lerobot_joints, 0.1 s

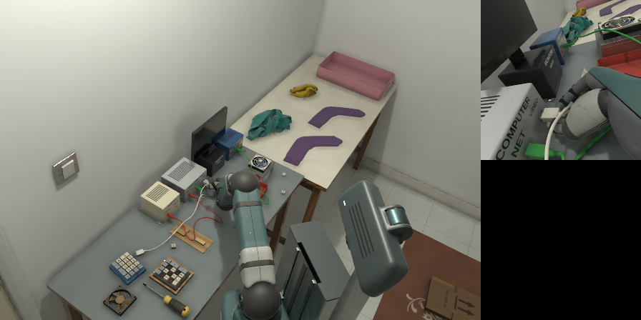R joints 97 61 92 -34 75, 7 -716 43, 50 -69 -52, -84 -53 -11, 6, tips 15 32 123, 15 61 125, 6 45 62. Torso joints 617. Base. Camera 396 516 1388, -29 -68 -68, -95 30 10
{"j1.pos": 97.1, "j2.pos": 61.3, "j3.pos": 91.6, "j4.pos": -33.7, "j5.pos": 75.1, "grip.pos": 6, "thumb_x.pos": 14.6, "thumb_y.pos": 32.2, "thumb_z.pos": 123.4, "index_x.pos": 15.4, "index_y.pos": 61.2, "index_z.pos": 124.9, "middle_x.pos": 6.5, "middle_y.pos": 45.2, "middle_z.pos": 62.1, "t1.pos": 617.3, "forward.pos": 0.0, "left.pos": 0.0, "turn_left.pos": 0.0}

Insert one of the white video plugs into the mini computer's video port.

{"j1.pos": 96.5, "j2.pos": 61.8, "j3.pos": 90.7, "j4.pos": -33.5, "j5.pos": 75.1, "grip.pos": 0, "thumb_x.pos": 18.4, "thumb_y.pos": 49.3, "thumb_z.pos": 117.7, "index_x.pos": 18.9, "index_y.pos": 42.2, "index_z.pos": 118.0, "middle_x.pos": 6.5, "middle_y.pos": 45.2, "middle_z.pos": 62.1, "t1.pos": 617.3, "forward.pos": 0.0, "left.pos": 0.0, "turn_left.pos": 0.0}
